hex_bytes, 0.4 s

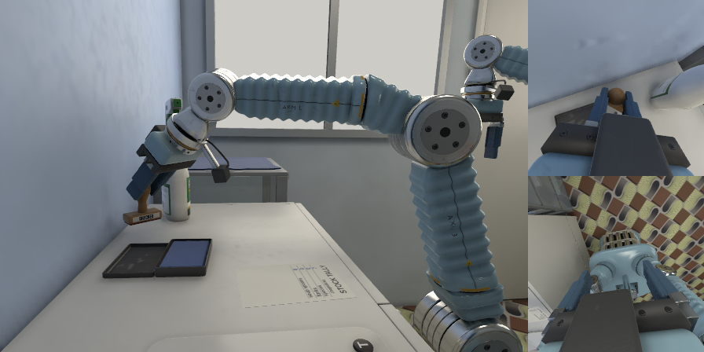R 492 59 722, 0 100 0, 99 0 11, 94. L -215 116 538, -64 72 27, 39 0 92, 29. Camera 218, 0 17 99, 100 -2 0

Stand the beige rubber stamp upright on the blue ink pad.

8008008008008008000006967696ADA667FF595FFF
